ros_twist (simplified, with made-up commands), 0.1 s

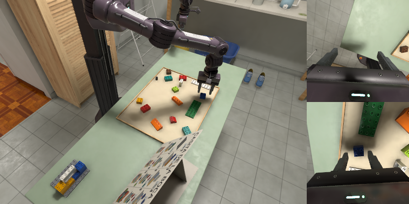R 603 -154 59, 0 0 -100, -100 1 0, 54. L 403 281 177, 0 0 -100, 0 -100 0, 110. Base. Camera 478 -962 795, -14 66 -74, 97 22 1

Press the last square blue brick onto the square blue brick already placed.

right_twist: {linear: {x: -0.012, y: 0.010, z: -0.059}, angular: {x: 0.00, y: 0.00, z: 0.00}}
right_gripper: {position: 0.054}
left_twist: {linear: {x: 0.000, y: 0.000, z: 0.000}, angular: {x: 0.00, y: 0.00, z: 0.00}}
left_gripper: {position: 0.110}
cmd_vel: {linear: {x: 0.000, y: 0.000}, angular: {z: 0.00}}
